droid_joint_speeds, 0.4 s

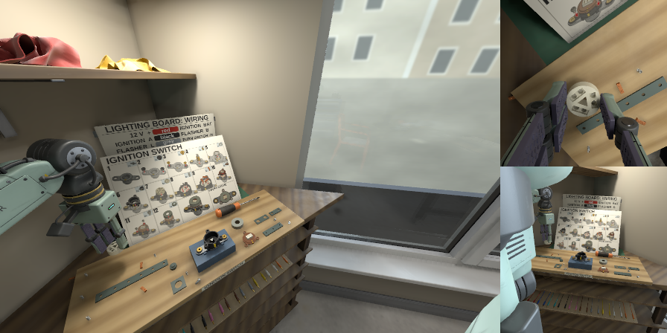R joints -71 106 71 103 -110 -103 -9, 668 128 104, 1 0 -100, -48 -88 0, 34. Torso joints 585. Base. Camera 236 -44 483, 77 -43 -47, -48 -87 0

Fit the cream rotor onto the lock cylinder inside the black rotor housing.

[0.26, 0.19, -0.16, 0.40, -0.31, 0.11, -0.63, 0.76, 0.000, 0.000, 0.000, 0.000]
